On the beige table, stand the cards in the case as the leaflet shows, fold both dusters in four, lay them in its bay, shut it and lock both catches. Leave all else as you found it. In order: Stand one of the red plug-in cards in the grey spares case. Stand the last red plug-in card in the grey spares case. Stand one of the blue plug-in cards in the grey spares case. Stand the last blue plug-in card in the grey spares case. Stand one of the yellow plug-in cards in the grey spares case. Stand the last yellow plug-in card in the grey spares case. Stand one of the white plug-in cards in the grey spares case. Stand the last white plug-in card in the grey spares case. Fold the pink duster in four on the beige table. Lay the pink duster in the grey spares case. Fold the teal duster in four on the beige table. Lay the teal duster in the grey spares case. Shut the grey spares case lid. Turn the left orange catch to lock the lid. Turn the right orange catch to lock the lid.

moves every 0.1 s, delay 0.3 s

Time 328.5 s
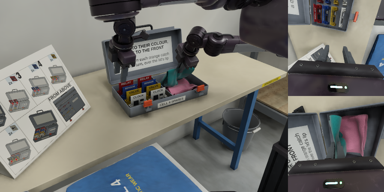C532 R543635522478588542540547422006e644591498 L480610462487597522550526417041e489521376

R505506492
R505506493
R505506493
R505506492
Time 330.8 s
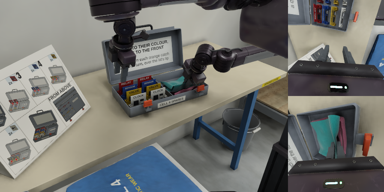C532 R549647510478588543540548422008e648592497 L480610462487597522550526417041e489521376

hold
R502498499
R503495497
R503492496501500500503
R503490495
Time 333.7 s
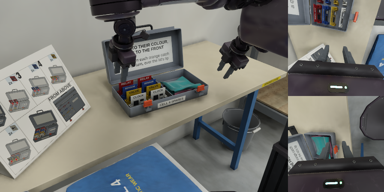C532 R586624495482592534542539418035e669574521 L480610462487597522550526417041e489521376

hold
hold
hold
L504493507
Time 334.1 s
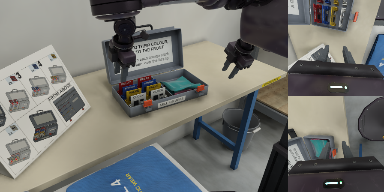C532 R589624495482592534542538417035e672573521 L480610462487597522550526417041e489521376

L507487516501501501496
R502499500 L509481526
L511476533502501501494
L511474535502502501500
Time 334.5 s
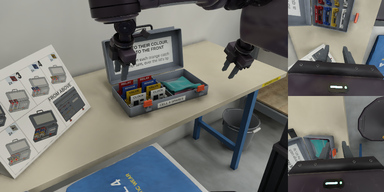C532 R589624495483592534542538417035e672573521 L481607465486596523549527417041e488524378

L511474534501502501500e489513536
L511477530501501501500e490498534
L509479526502501501500e492487527
L509481524502501501496e494483527
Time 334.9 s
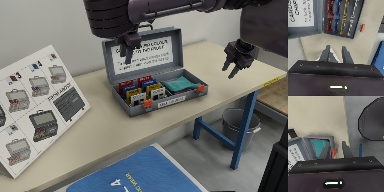C532 R589624495483592534542538417035e672573521 L485597480486596525547529416035e484533391

L509478528501501501500e493481530
L511476533502502501500e495479535
L511478537502502502500e498481538
Re502498497 L512482538e501479538
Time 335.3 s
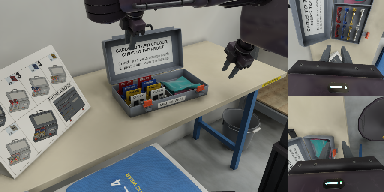C532 R589623495483592534542538418035e672573521 L489588492485595528545531416031e481526403

L511489534501501501500e503480535
L510492531501501500497e505479530
L509496530501500500500e507480530
L508499530e509481531
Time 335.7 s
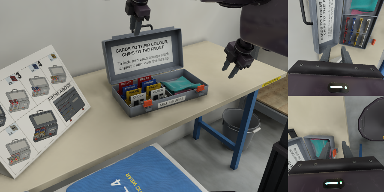C532 R589624495483592534542538417035e672572521 L493581509484594530543534416031e481517419

L508501531e510486531
L508502532e511493532
L509503531e512498532
L509503531
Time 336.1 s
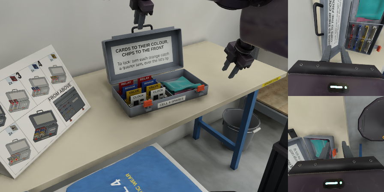C532 R589623495483592534542538417035e672572521 L496580523484594530543534416028e485509432

L508503531
L508503530
L507502524
L505501517
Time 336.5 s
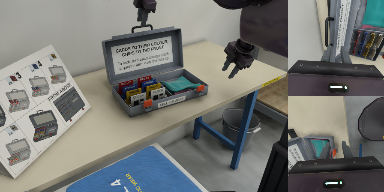C532 R589624495483592534542538417035e672572521 L499582537484594530543534416028e490508446

L503500508
hold
hold
hold
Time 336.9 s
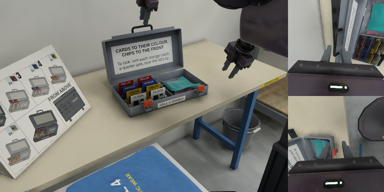C532 R589624495482593534542538417035e672572521 L502583546484594530543534416028e495509454

hold
L500501500
L500503500
L499506501
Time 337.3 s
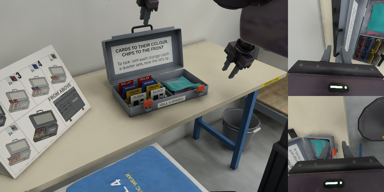C532 R589623495482592534542538417035e672572521 L501583546484594530543534416028e495509454

L499508502
L499509501
L499509501
L498509502
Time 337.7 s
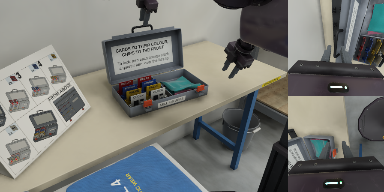C532 R589624495482592534542538417035e672572521 L501586547484594530543534416028e495510454

L498508502
L499506501
L500504500
L500502500
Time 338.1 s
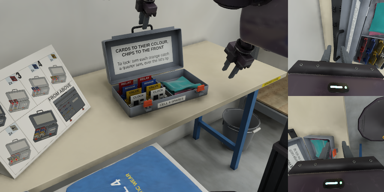C532 R589624495482592534542538417035e672572521 L500590548484594530543534416028e495512456

hold
hold
hold
hold
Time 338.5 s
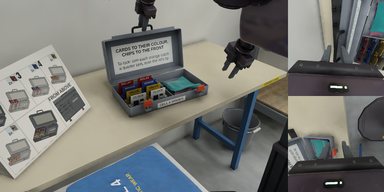C532 R589624495482592534542538417035e672572521 L499592548484594530543534416028e496513456

hold
L501498498
hold
hold
hold
L500499499500500500497
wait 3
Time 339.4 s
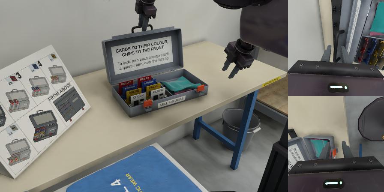C532 R589624495482592534542538417035e672572521 L499591548484594530543534416028e496513456

L501499498500500500497
L501499498500500500497
L501499499
L501499499500500500497
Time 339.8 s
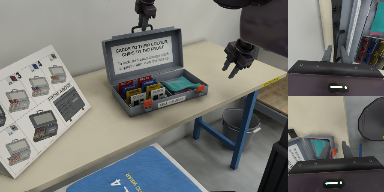C532 R589624495482593534542538417035e672572521 L499591548484594530543534416024e496513456

hold
L501500499500500500497
hold
L501499499500500500497
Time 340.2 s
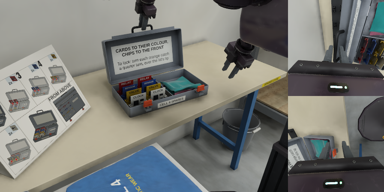C532 R589624495482592534542538417035e672572521 L500591548484594530543534416019e496513456

hold
L500499499500500500497
hold
L501500498500500500497
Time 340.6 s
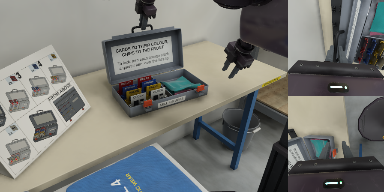C532 R589624495482592534542538417035e672572521 L500591548484594530543534416013e496513456

hold
hold
hold
hold
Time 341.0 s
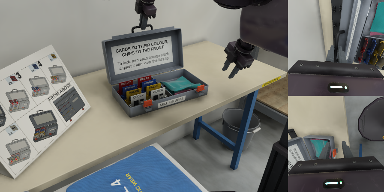C532 R589624495482593534542538417035e672572521 L500591548484594530543534416010e496513456

L502499496
L503498493501500500500
L505497490
L506497488
L506497487500500500500
L506497487500500501500
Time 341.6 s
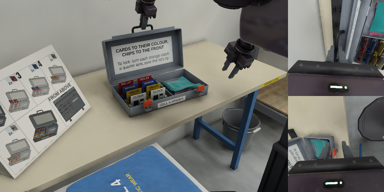C532 R589624495482593534542538417035e672572521 L500591547484594531542535416010e494513454

L506498487e497496494
L506498487500500500500
L506498487500500500500
L506499487500500500500
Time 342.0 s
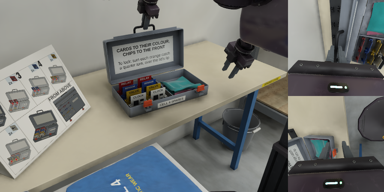C532 R589624495482592534542538417035e672572521 L503589542483593532542536417010e492512450

L506499487501500500507
L506499487
L506500487500500500500
L506500487
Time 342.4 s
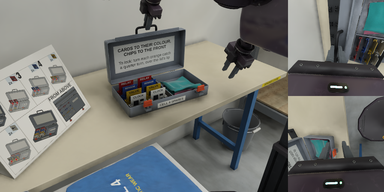C532 R589624495482592534542538417035e672572521 L505588538483593533542538417010e490511446

L505500489500500500500
L503500493
L501501496
hold
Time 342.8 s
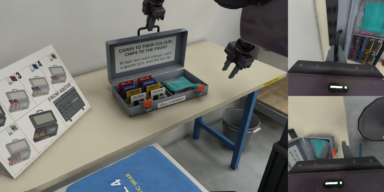C532 R589624495482592534542538417035e672572521 L508588533483592534542539418010e488511443

hold
L502501494
L504501490500500501500
L506501486
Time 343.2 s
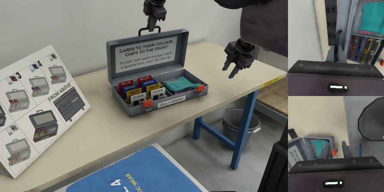C532 R589624495482592534542538417035e672572521 L508588532483592535542539418010e488511443

L508502482501500501500
L509503481
L509503481
L508504482501500500500e497498491
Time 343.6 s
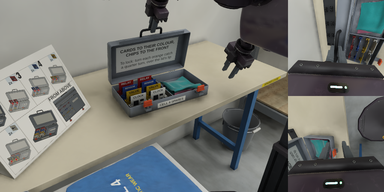C532 R589624495482593534542538417035e672572521 L511588526481591536541541419010e486512439

L508505482501500501500e497498491
L508506482501500501500e497502492
L508506482e497504493
L508507482500500501500
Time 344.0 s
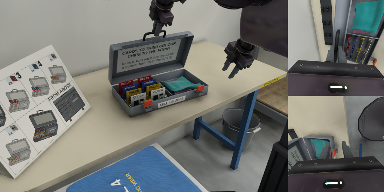C532 R589624495482592534542538417035e672573521 L515590519481591538541542419010e485512435

L508507482501500501500
L508508483
L507508483501500501500
L507509483
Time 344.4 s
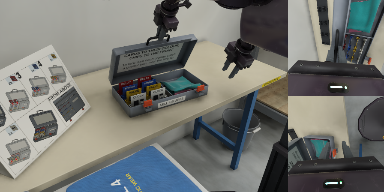C532 R589624495482592534542538417035e672573521 L519593511480590539541544420010e484513432

L507510483501500501500
L507510484
L507510484501500501500
L506511485
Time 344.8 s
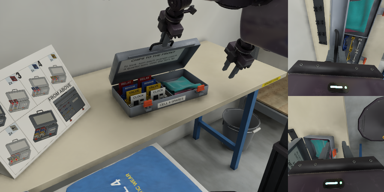C532 R589623495482592534542538417035e672573521 L522596504479589541541546421010e483516429

L506512485501500501500
L506512485501500502500
L506512486
L506513486501501501500e499505499
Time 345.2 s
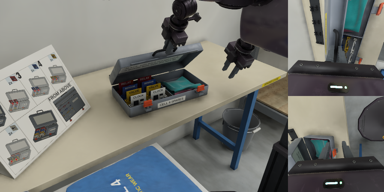C532 R589623495482592534542538417035e672573521 L525601498479588542540548422010e482519428

L505513487
L505514487501500501500
L505514487
L504515488500500502500
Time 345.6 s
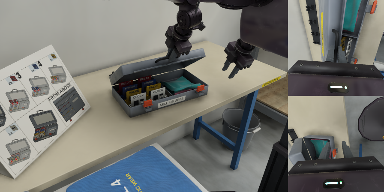C532 R589624495482593534542538417035e672573521 L528607493478587545540550423010e482522427

L504515489501500502500
L504515489
L504516489501501501500
L504517490
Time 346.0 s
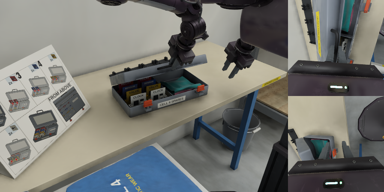C532 R589623495482592534542538417035e672573521 L531614488477586546539551424010e482526426

L503516491501500501508e500504498
L503516492501500502500e501502501
L503517492
L503518492e501503503
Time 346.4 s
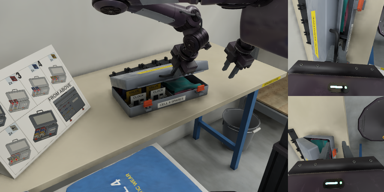C532 R589624495483592534542538417035e672573521 L533622484477585548539553425010e482530424

L502517493501501501500e501503501
L502514494e502502503
L501509496e501502503
L500505497500500501500
